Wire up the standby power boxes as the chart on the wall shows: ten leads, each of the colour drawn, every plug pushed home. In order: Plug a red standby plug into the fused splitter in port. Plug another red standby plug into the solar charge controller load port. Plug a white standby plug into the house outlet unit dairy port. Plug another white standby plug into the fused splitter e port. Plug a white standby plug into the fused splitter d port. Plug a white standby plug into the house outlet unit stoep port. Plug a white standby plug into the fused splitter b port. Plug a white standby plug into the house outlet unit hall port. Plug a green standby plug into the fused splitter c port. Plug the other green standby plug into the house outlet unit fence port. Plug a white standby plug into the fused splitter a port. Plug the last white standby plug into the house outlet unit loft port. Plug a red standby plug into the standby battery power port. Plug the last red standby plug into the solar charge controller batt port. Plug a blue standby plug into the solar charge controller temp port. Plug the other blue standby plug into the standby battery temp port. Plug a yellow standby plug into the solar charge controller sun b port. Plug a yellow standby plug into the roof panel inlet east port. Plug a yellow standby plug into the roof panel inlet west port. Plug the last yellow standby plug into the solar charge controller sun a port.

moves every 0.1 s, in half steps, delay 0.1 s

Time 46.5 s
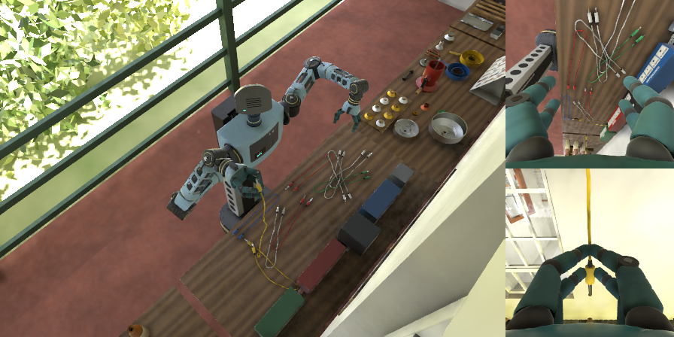C558 R491749389570485430571500571000t519495631i519505632m481512631r481488631e410820412 L602860544485597479582500443088t519552631i519448631m481448631r481552631e564828613

hold
hold
hold
hold
hold
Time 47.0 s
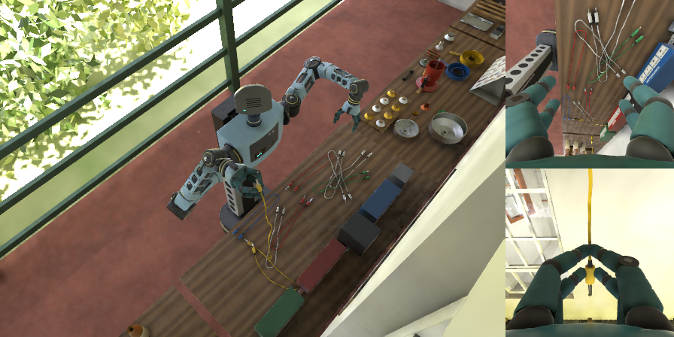C558 R491749389570485430571500571000t519495631i519505632m481512631r481488631e410820412 L602860544485597479582500443088t519552631i519448631m481448631r481552631e564828613

hold
hold
hold
hold
hold
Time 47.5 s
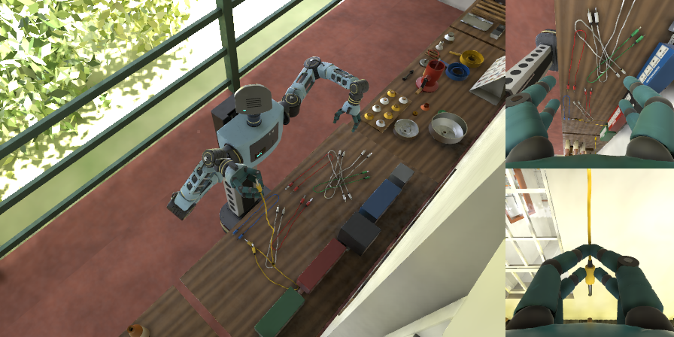C558 R491749389570485430571500571000t519495631i519505632m481512631r481488631e410820412 L602860544485597479582500443088t519552631i519448631m481448631r481552631e564828613

hold
hold
hold
hold
hold
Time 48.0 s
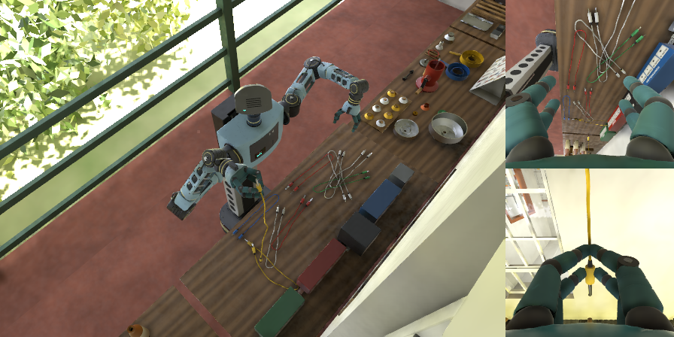C558 R491749389570485430571500571000t519495631i519505632m481512631r481488631e410820412 L602860544485597479582500443088t519552631i519448631m481448631r481552631e564828613

hold
hold
hold
hold
hold
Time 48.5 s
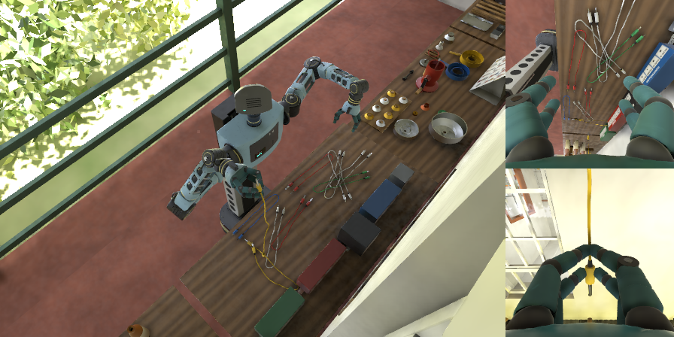C558 R491749389570485430571500571000t519495631i519505632m481512631r481488631e410820412 L602860544485597479582500443088t519552631i519448631m481448631r481552631e564828613

hold
hold
hold
hold
hold
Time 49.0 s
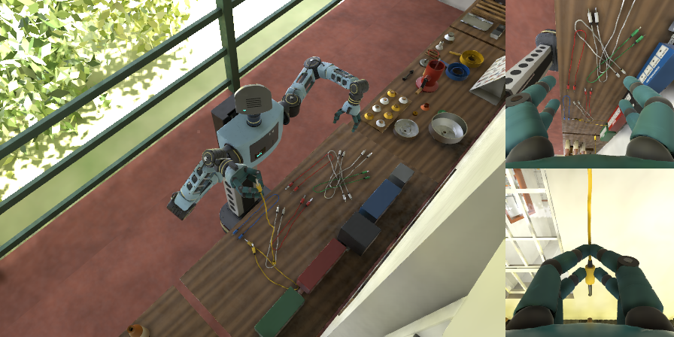C558 R491749389570485430571500571000t519495631i519505632m481512631r481488631e410820412 L602860544485597479582500443088t519552631i519448631m481448631r481552631e564828613

hold
hold
hold
hold
hold
